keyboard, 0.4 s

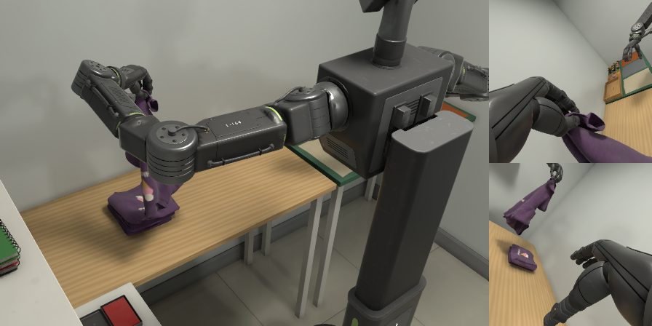R 262 848 1443, -57 82 -3, -82 -57 -4, 81, tips 13 -10 103, 18 89 104, 4 90 105, -11 90 102, -23 88 85. L -227 636 1150, 21 88 42, -39 47 -79, 0, tips 13 -36 103, 18 -48 105, 3 -48 105, -11 -44 102, -23 -45 91. Base. Camera 1181, 2 59 81, 100 -3 0

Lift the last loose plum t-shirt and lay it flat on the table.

L> a1 B -16 -14 -0.4
